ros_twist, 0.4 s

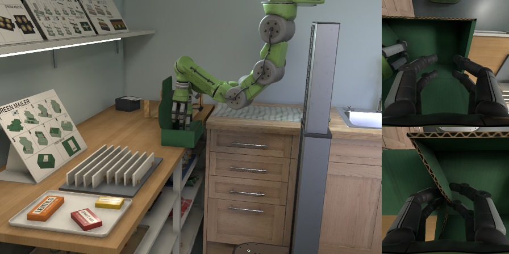R 503 -120 898, -2 1 -100, -4 100 1, 0, tips 18 -1 143, 18 14 141, -18 4 143, -18 -10 145. L 503 37 999, 8 1 -100, -3 100 0, 30, tips 18 23 147, 18 -24 147, -18 -23 147, -18 23 146. Base. Camera 81 1855 1477, 19 -95 -27, -98 -20 2

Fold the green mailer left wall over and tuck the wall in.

right_twist: {linear: {x: 0.000, y: 0.000, z: 0.000}, angular: {x: 0.00, y: 0.00, z: 0.00}}
right_gripper: {position: 0.000}
right_thumb: {thumb_x: 0.000, thumb_y: 0.000, thumb_z: 0.000}
right_index: {index_x: 0.000, index_y: 0.000, index_z: 0.000}
right_middle: {middle_x: 0.000, middle_y: 0.000, middle_z: 0.000}
right_ring: {ring_x: 0.000, ring_y: 0.000, ring_z: 0.000}
left_twist: {linear: {x: 0.001, y: -0.009, z: 0.000}, angular: {x: 0.00, y: 0.00, z: 0.00}}
left_gripper: {position: 0.030}
left_thumb: {thumb_x: 0.000, thumb_y: 0.000, thumb_z: 0.000}
left_index: {index_x: 0.000, index_y: 0.000, index_z: 0.000}
left_middle: {middle_x: 0.000, middle_y: 0.000, middle_z: 0.000}
left_ring: {ring_x: 0.000, ring_y: 0.000, ring_z: 0.000}
cmd_vel: {linear: {x: 0.000, y: 0.000}, angular: {z: 0.000}}
